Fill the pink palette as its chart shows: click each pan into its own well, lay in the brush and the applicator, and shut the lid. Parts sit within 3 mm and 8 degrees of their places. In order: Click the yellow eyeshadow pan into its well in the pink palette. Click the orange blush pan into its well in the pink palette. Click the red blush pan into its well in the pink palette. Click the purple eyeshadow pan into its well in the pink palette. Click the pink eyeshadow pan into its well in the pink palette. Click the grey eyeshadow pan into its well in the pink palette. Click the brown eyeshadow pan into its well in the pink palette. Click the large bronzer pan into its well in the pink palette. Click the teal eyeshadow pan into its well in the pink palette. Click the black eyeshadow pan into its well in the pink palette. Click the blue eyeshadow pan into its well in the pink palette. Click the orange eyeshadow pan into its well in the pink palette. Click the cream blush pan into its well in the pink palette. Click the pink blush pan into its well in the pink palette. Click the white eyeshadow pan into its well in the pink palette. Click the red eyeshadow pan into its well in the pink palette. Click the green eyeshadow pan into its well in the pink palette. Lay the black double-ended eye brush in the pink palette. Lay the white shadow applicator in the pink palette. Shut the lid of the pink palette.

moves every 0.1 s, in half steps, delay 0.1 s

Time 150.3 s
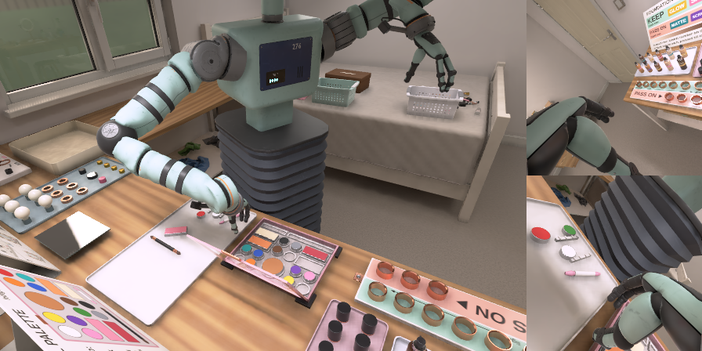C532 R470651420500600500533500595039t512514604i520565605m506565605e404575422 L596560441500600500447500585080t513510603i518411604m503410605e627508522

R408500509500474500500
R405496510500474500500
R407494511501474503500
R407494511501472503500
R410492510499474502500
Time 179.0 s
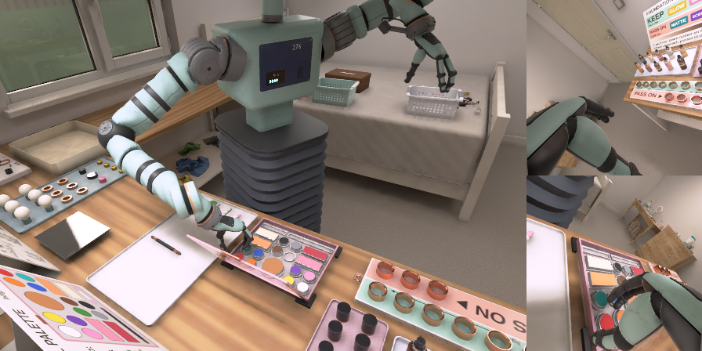C532 R472650403500600500598500520042t512510605i520565606m505565605e396582439 L596560440500600500448500585080t513510603i518411604m503410605e627508522

R464500577501468498500
R462508580501464498500
R464508581502464501500
R464504581502464501500
R461500582500464500500
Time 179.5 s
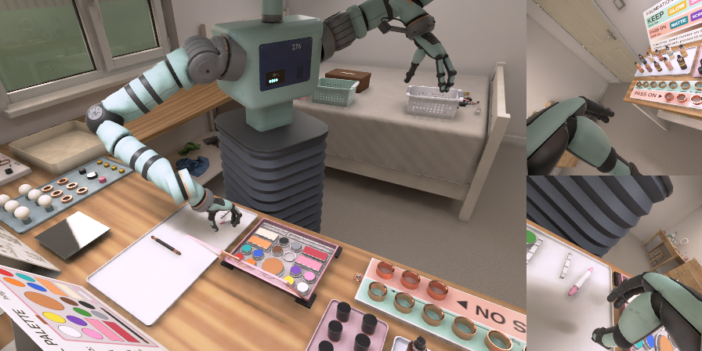C532 R462651425500600500587500550039t513513605i520565606m505565605e389574445 L596560440500600500448500585080t513510603i518411604m503410605e627508522

R461496582500464500500
R463494583502464501500
R463494583502464501500
R462494580502466501500
R467492569502470501500
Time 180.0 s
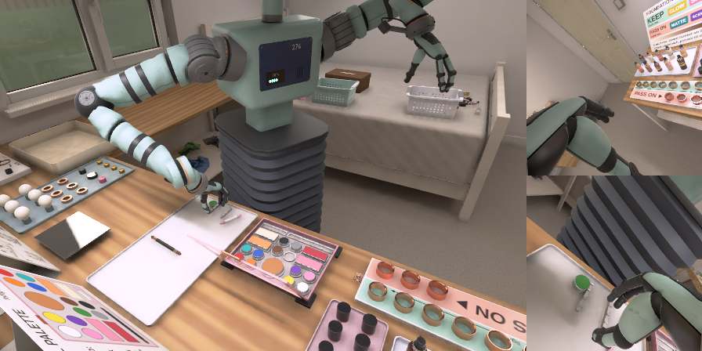C532 R452651447500600500565500576039t513513605i520565606m505565605e385564448 L596560441500600500448500585080t513510603i518411604m503410605e627508522

R476494556502476501500
R483496541502482501500
R488496526500488500500
R493496515
hold
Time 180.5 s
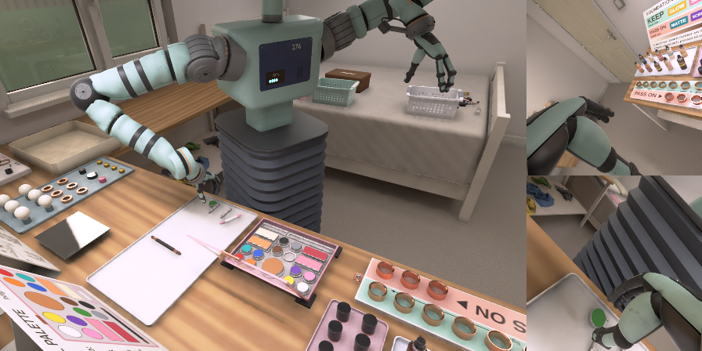C532 R448650457500600500553500585039t513513605i520565606m505565605e384560448 L596560441500600500448500585080t513510603i518411604m503410605e627508522

hold
hold
R503514499
R506530499
R504528501
R502520501
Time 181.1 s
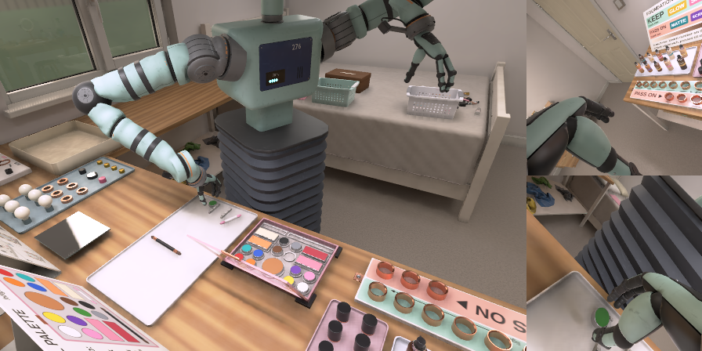C532 R448654457500600500553500585039t513513605i520565606m505565605e385565449 L596560441500600500448500585080t513510603i518411604m503410605e627508522

R500510500
R500504500
R498500499
R495498497
R493498496
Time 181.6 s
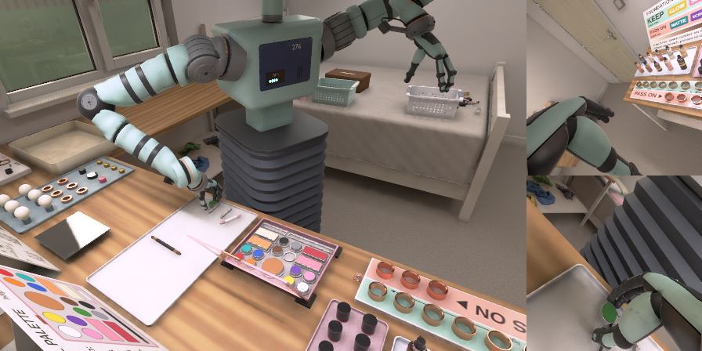C532 R448657456500600500553500585039t513513605i520565606m505566605e385566449 L596560441500600500447500585080t513510603i518411604m503410605e627508522

R493498496
hold
hold
R501500503
R502502504t500503500i500497500m500498501
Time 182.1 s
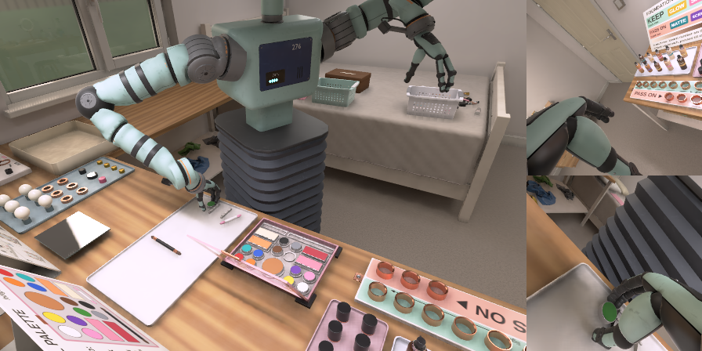C532 R447657455500600500553500585039t513513605i520565606m505566605e385566449 L596560440500600500447500585080t513510603i518411604m503410605e627508522

Rt500509500i500491500m500492501
Rt500512500i500488500m500488500
R499498502t500502500i500498500m500498500
Rt500506499i500496499m500497499
Rt501510497i499496498m500496498
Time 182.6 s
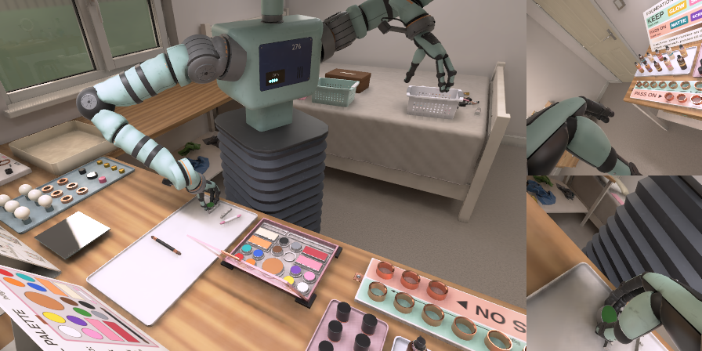C532 R447658455500600500553500585025t513520605i520557606m505559606e385567449 L596560440500600500448500585080t513510603i518411604m503410605e627508522

Rt501514496i499493498m500493497
Rt501512497m500494498
Rm500494498
hold
hold
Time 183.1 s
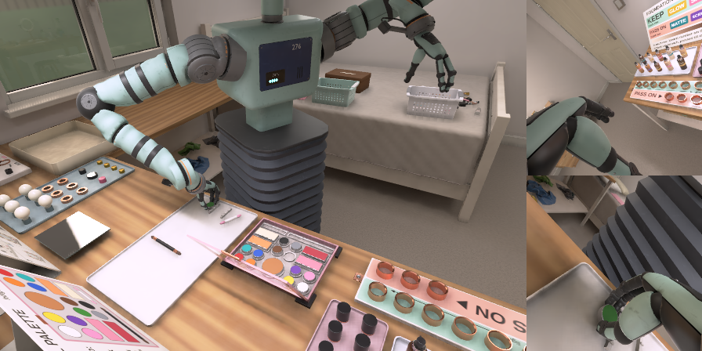C532 R447658455500600500553500585021t513523604i520556605m505558605e385567449 L596560440500600500448500585080t513510603i518411604m503410605e627508522

R504488498500498500500
R509476494500496500500
R520462484500494500500
R532458473500490500500
R550470456502482501500
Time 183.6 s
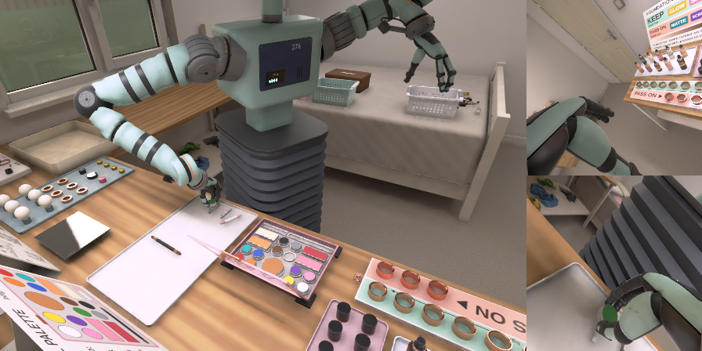C532 R451651452500600500549500587021t513523604i520556605m505558605e386565444 L595560441500600500447500585080t513510603i518411604m503410605e627508522

R568488439500476500500
R575500432500474500500
R578506431500472500500
R577504433500472500500
R577500433500474500500
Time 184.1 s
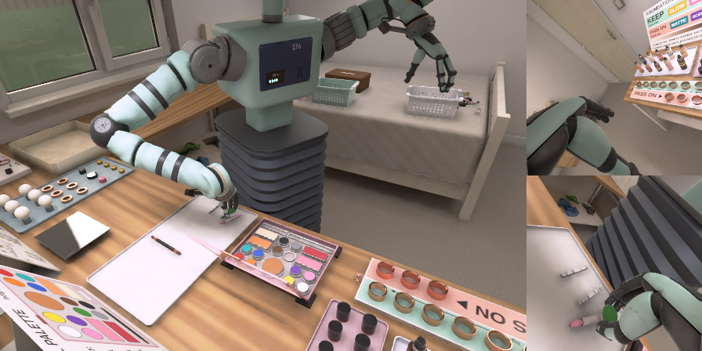C532 R471651433500600501525499597021t513523604i520556605m505558605e404580425 L596560440500600500447500585080t513510603i518411604m503410605e627508522

R577498433498474499500
R578496431498472499500
R578494431498472499500
R577494433498474499500
R575496432497474501500
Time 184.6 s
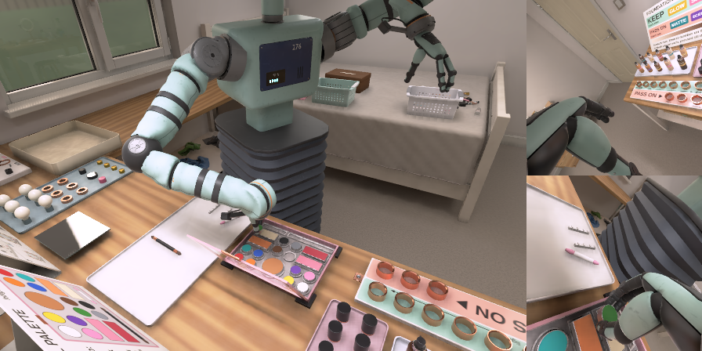C532 R492651414500600501499499600021t513523604i520556605m505558605e430585408 L596560440500600500447500585080t513510603i518411604m503410605e627508522

R574496434497474501500
R565496444498476499500
R550496456498482499500
R535498468498488499500
R523500479498492499500
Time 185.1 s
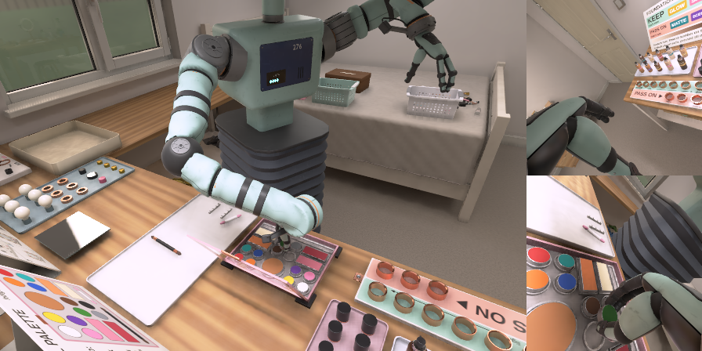C532 R508651399500600501480499598021t513523604i520556605m505558605e453581400 L596560440500600500447500585080t513510603i518411604m503410605e627508522

R511498490497494501500
hold
R499498502498500499500
Rt499511497
R499500502
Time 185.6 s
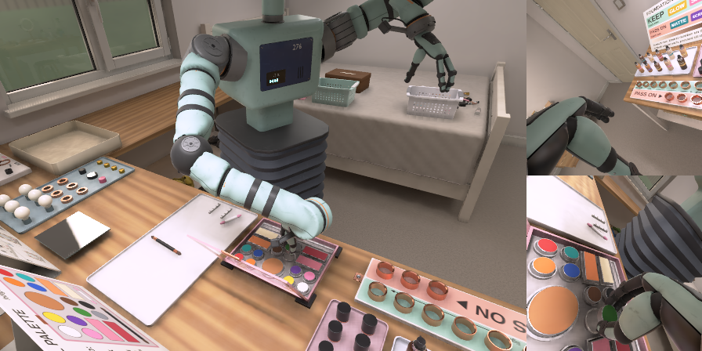C532 R510652397500600500478500597021t513523604i520556605m505558605e456581400 L596560441500600500447500585080t513510603i518411604m503410605e627508522

R497508501
R494516501
R494518501
R497512501t501508498i500496499m500496499
R499504502t500503500i500499500m500498500
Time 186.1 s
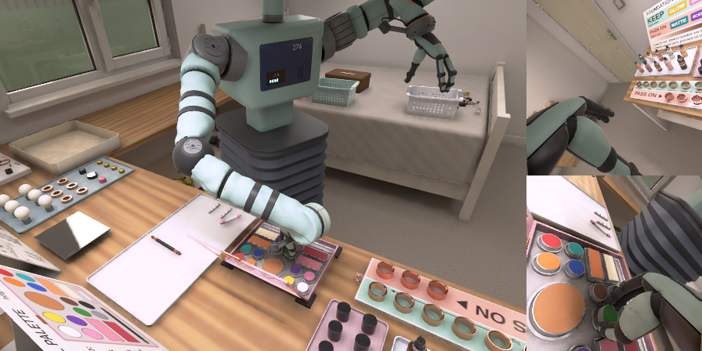C532 R509656397500600500478500597021t512523604i520556605m505558605e457583400 L596560441500600500447500585080t513510603i518411604m503410605e627508522

Rt500499500i500501500m500501500
R499498502t500499500i500502500m500501500
Rt500498500i500502500m500502500
Ri500502500m500502500
hold
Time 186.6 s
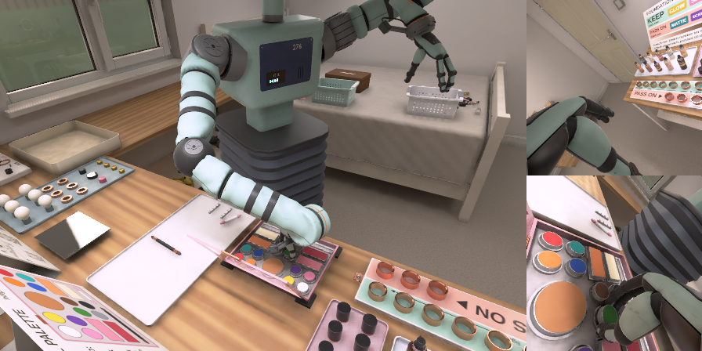C532 R509656397500600500478500597026t512520604i520558605m505560605e457583401 L596560441500600500447500585080t513510603i518411604m503410605e627508522

Rt500498500
R499496502t501498500i500501500m500499500
R499490502m500499500
R499484502i500501500
R499486502
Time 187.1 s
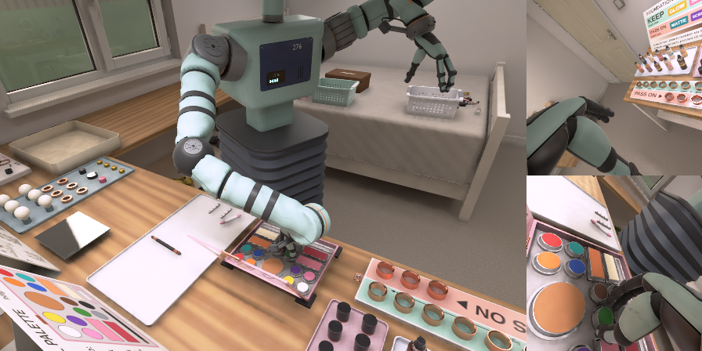C532 R509655397500600500478500597028t512519604i520560605m505560605e456582400 L596560441500600500448500585080t513510603i518411604m503410605e627508522

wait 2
Rt500503500i500498500m500497500
Rt500505500i500495500m500495500
Rt500505500m500495500
Rt500505500i500495500m500495500
Rt500504500i500496500m500496500
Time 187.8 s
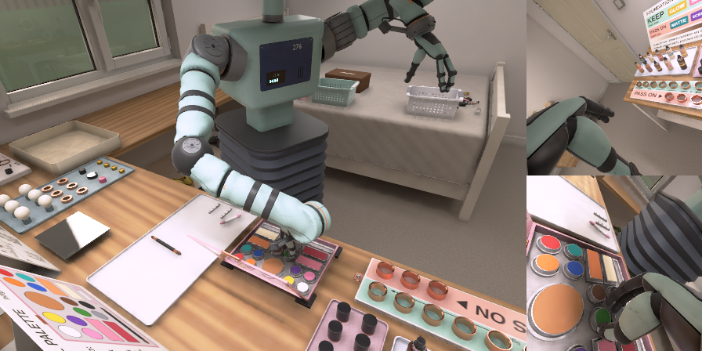C532 R509654397500600500478500597020t513523604i520556605m505555605e456582400 L596560441500600500447500585080t513510603i518411604m503410605e627508522

Rt500503499i499498500m500498499
Rt500501500i500498500m500499500
Rt500502500i499499500m500498500
R499498502t501506499i500497499m500496499
R501502503t500501500i500499500m500499500
R503506502t500499500m500501500
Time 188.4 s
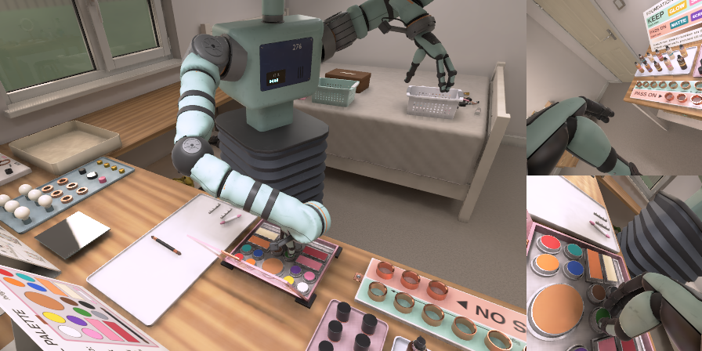C532 R510654397500600500478500597009t513529604i520551605m505550605e457582400 L596560441500600500447500585080t513510603i518411604m503410605e627508522

R502508501i500501501
R499508502i500501500
Re503510507
hold
hold
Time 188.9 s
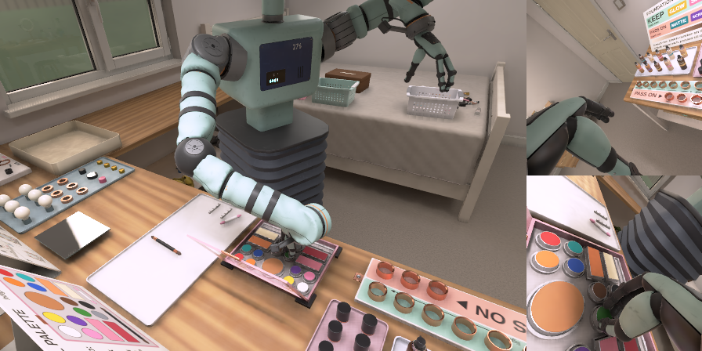C532 R510656397500600500478500597012t513527604i520551605m505551605e458583401 L596560441500600500447500585080t513510603i518411604m503410605e627508522

Ri500502501m500502501
R497502501t500496501i500506501m500506501
R489490502498502499500t500495501i500507501m500507501
R478476507498506499500t500495501
R462460514500512500500t500498500i500502500m500502500
R445454519500516500500i500499500m500499500
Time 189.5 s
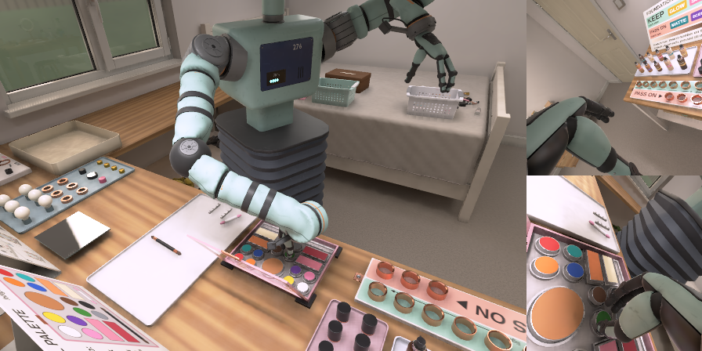C532 R507652398500600500481500598022t513522605i520557606m505557606e449582401 L596560440500600500448500585080t513510603i518411604m503410605e627508522

R424460525501522498500
R408470531503528499500t500501500
R400480533502530501500i500499500
R397486531502530501500
R395492525503530499500
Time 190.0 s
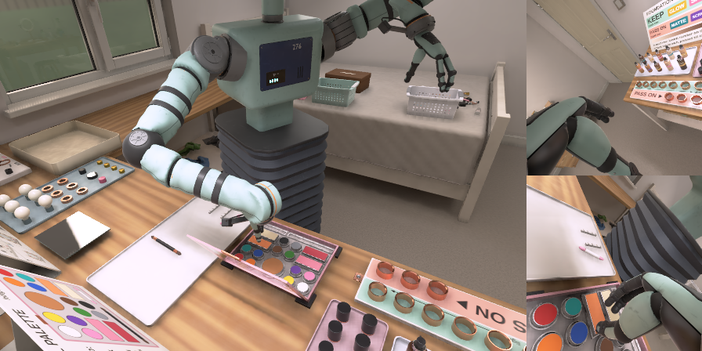C532 R484644406500600499505501600020t513523605i520556606m505556605e419576409 L596560441500600500448500585080t513510603i518411604m503410605e627508522

R396498521503530499500e405468558
R395504515502528501500
R394508512500526500500
R395510508500526500500
R394510505502528501500
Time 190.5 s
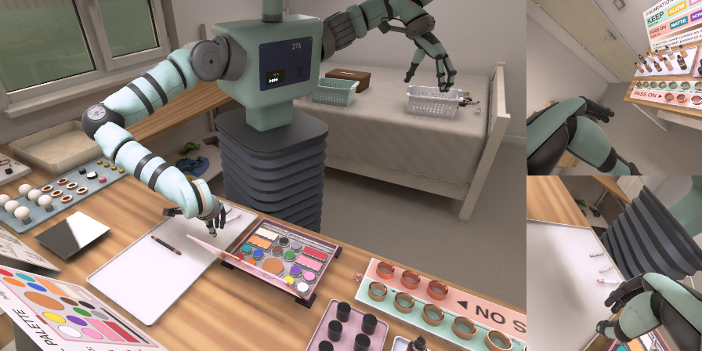C532 R455645410501600500532500595020t513523605i520556606m505556605e397565424 L595560440500600500448500585080t513510603i518411604m503410605e627508522

R395510503499528502500
R398512503499526502500
R411510504500520500500
R428508504500516500500
R448506502499512502500
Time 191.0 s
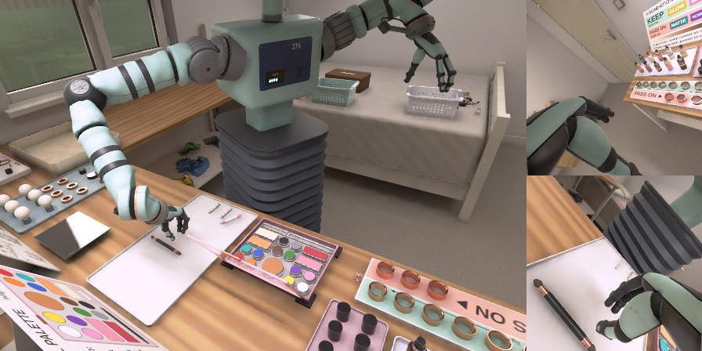C532 R428649411501600500553500585020t513523605i520556606m505556605e389554433 L595560440500600500448500585080t513510603i518411604m503410605e627508522

R467502503499508502500
R483498504
R496498502500502500500
hold
R501496503
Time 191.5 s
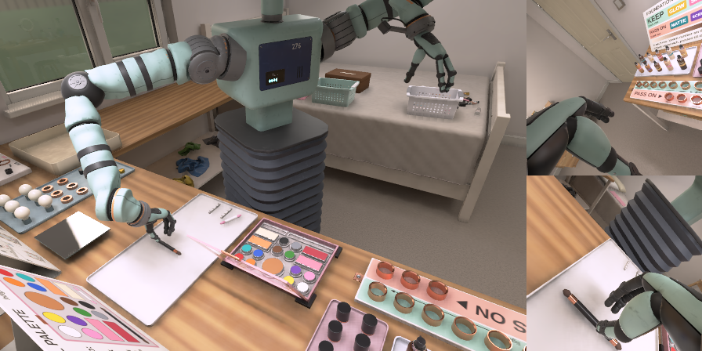C532 R422650411501600500558500582020t513523605i520556606m505556605e389554434 L596560440500600500448500585080t513510603i518411604m503410605e627508522

R501500503
R501518503
R501538506501500503500
R501536506
R501524503
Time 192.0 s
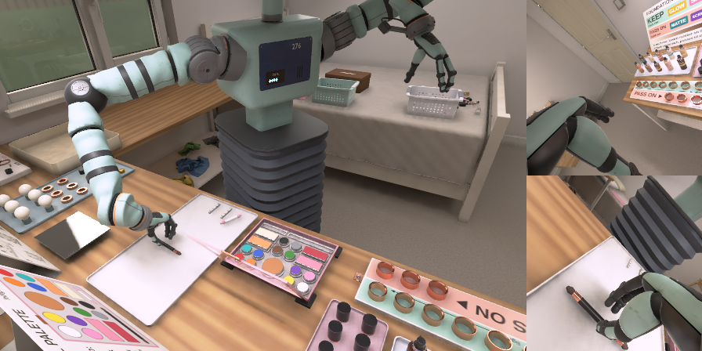C532 R422656412500600500558500582020t513523605i520556606m505556605e390560435 L596560440500600500448500585080t513510603i518411604m503410605e627508522

R501510503
R501500503
Rt500506500i500494500m500495500
hold
Ri500494500m500495500
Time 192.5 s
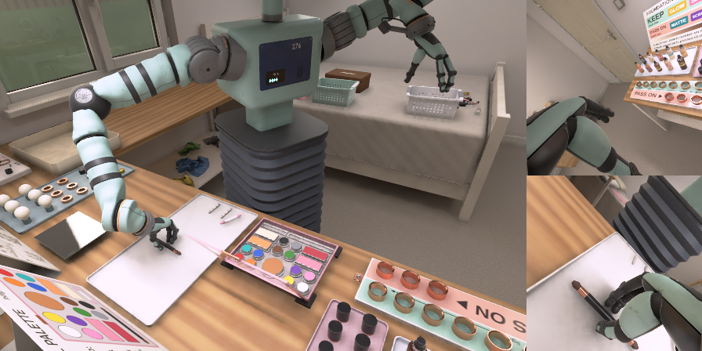C532 R422658412499600500558501582018t513524605i520554606m505554606e390561435 L596560441500600500447500585080t513510603i518411604m503410605e627508522

Rt500508499i500494500m500494500
Rt500509499i500494500m500495500
Ri500494500m500494500
Rt500510499i500494500m500494500
Rt500507498i500497499m500499499
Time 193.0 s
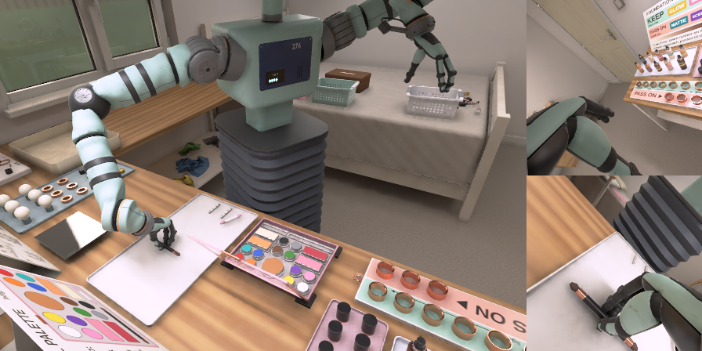C532 R422658411499600500558501582007t513526606i520546606m505546606e390561434 L596560440500600500447500585080t513510603i518411604m503410605e627508522

Rt500511496i499496498m500499498
Rt500513496i499497498m500498498
hold
hold
R505492503
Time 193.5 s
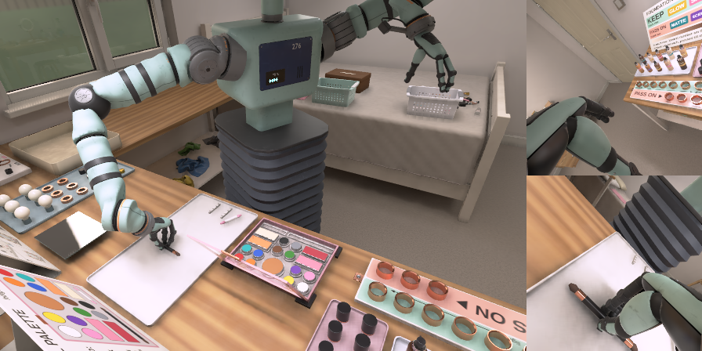C532 R422658411499600500558501582005t513526606i520543606m505545605e390561435 L596560440500600500448500585080t513510603i518411604m503410605e627508522

R512480503
R525464502
R538454503t503512497m499496498
R561458506
R584468507e507508490
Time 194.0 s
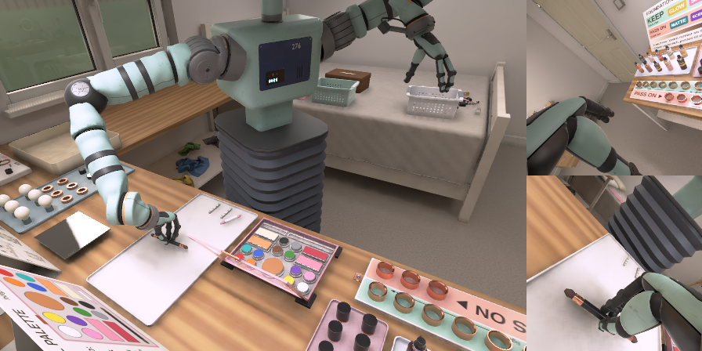C532 R429651412499600500558501582004t511527605i520543606m505546605e390556433 L595560440500600500447500585080t513510603i518411604m503410605e627508522

R597486506e516540487
R598504507
R599510505501498498500
R599510505
R599504505
